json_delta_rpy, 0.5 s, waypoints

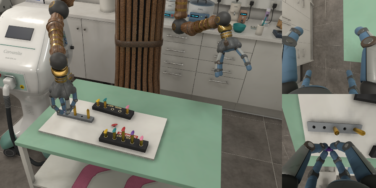R 685 -459 888, 1 0 -100, 90 44 1, 17, tips 0 -18 179, 19 -1 179, -1 19 179, -19 0 179. L 624 439 1080, 54 19 -82, 31 -95 -2, 195, tips 0 110 179, 110 0 179, 0 -110 179, -110 0 179. Base. Camera 1797 -212 1721, -83 11 -55, 10 99 4

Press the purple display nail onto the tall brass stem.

{"right": {"position": {"x": -8.2, "y": 60.4, "z": 32.1}, "rotation": {"roll": 0.1, "pitch": 0.7, "yaw": -19.8}, "grip": 0.01, "thumb": {"thumb_x": 0.0, "thumb_y": 2.0, "thumb_z": -1.3}, "index": {"index_x": -5.1, "index_y": 0.7, "index_z": -1.6}, "middle": {"middle_x": 0.2, "middle_y": -5.5, "middle_z": -1.8}, "ring": {"ring_x": 5.0, "ring_y": -2.0, "ring_z": -3.0}}, "left": {"position": {"x": 0.6, "y": 0.2, "z": -0.7}, "middle": {"middle_x": 0.0, "middle_y": -0.1, "middle_z": 0.0}}, "base": {"forward": -0.1, "left": -0.1, "turn_left": 0.0}}
